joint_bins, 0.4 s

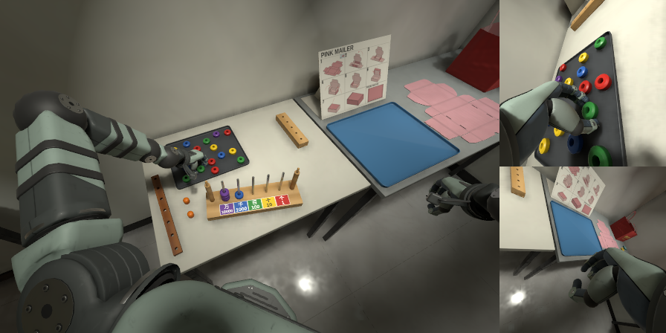R joints 154 51 22 124 46 11 -24, 478 -309 237, 0 0 -100, 99 -14 0, 9, tips 15 24 91, 15 55 91, 5 37 62, -9 34 55. L joints 115 51 6 99 -6 14 -58, 491 378 21, 0 0 -100, -99 12 0, 34, tips 13 -16 105, 20 -62 105, 5 -63 105, -8 -34 55. Torso joints 730. Base. Head 21 54. Camera 122 26 693, 54 20 -81, 35 -94 0

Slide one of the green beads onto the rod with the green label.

128 128 128 128 128 128 128 29 128 128 128 128 128 128 128 128 128 128 128 128 126 127 129 127 127 128 128 40 128 130 128 128 130 128 128 129 128 128 128 128 128 128 128 128 128 128
